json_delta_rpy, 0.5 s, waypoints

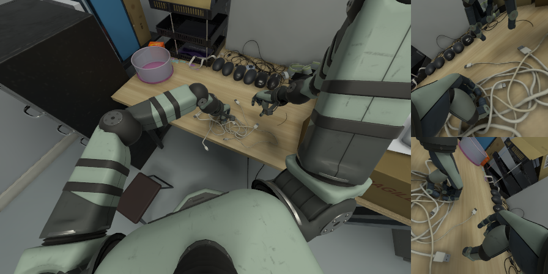R 411 -367 818, 0 1 -100, 100 8 0, 33, tips 12 8 104, 12 70 105, 6 37 62, -8 34 55. L 443 -242 750, -22 -13 -97, -71 70 7, 1, tips 15 -29 89, 16 -50 90, 5 -37 61, -8 -34 54. Camera 115 -24 1286, 45 -16 -88, -33 -94 0

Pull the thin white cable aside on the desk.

{"right": {"position": {"x": -0.2, "y": 0.4, "z": 0.3}, "grip": 0.42, "thumb": {"thumb_x": 0.2, "thumb_y": 0.1, "thumb_z": 0.0}, "index": {"index_x": 0.0, "index_y": 0.2, "index_z": 0.0}, "middle": {"middle_x": 0.0, "middle_y": 0.4, "middle_z": -0.7}, "ring": {"ring_x": 0.0, "ring_y": -0.2, "ring_z": -0.3}}, "left": {"position": {"x": -1.0, "y": 1.1, "z": -1.8}, "rotation": {"roll": 0.2, "pitch": 0.2, "yaw": 0.0}, "grip": 0.08, "thumb": {"thumb_x": -1.0, "thumb_y": 3.0, "thumb_z": 2.0}, "index": {"index_x": -0.9, "index_y": -5.8, "index_z": 4.0}, "middle": {"middle_x": 0.0, "middle_y": 0.0, "middle_z": 1.0}, "ring": {"ring_x": 0.0, "ring_y": 0.0, "ring_z": 1.4}}}
